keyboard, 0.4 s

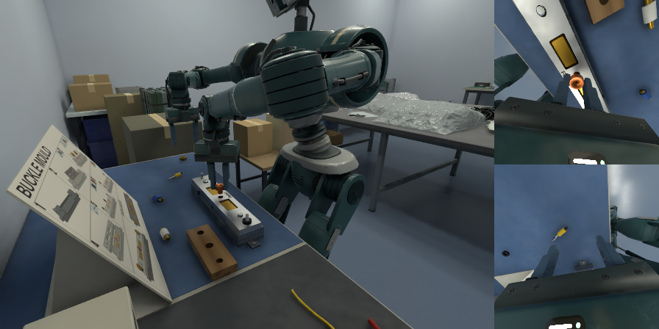R -235 254 921, 0 100 0, 87 0 50, 70. L -83 303 636, 0 100 -1, -99 0 17, 24. Base. Camera 1188, -1 36 93, 100 3 0

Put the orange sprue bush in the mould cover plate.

L> f9 w1 x24
